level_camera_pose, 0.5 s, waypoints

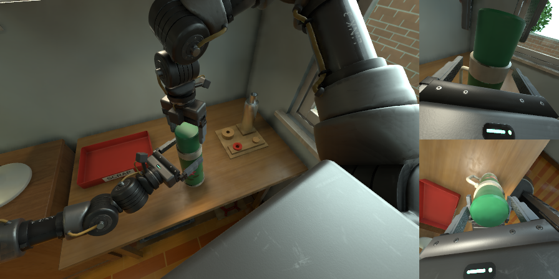R -68 380 348, 0 100 0, 89 0 -46, 92. L -76 452 338, 68 0 73, 73 0 -68, 110. Base. Camera 659, 0 76 65, 100 0 0
R483595337500600500589500454092 L481613334568500573573500432110 B500500500

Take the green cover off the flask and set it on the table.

R483596337500600500589500454092 L485613339568500574574500432110
